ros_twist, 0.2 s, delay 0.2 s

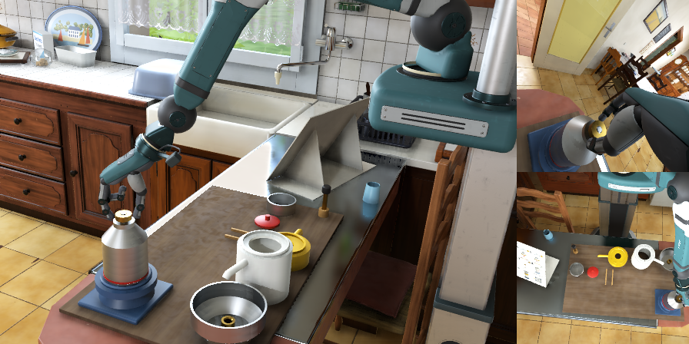R 580 354 221, 0 0 -100, 84 54 0, 24, tips 15 18 125, 16 69 125, 7 44 69. Camera -49 1162 750, 35 -85 -39, -91 -40 6

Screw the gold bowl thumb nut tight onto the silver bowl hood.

twist: {linear: {x: 0.000, y: 0.000, z: 0.000}, angular: {x: 0.00, y: 0.00, z: 0.00}}
gripper: {position: 0.010}
thumb: {thumb_x: 0.005, thumb_y: 0.028, thumb_z: 0.001}
index: {index_x: -0.002, index_y: -0.027, index_z: -0.002}
middle: {middle_x: 0.000, middle_y: 0.000, middle_z: 0.000}
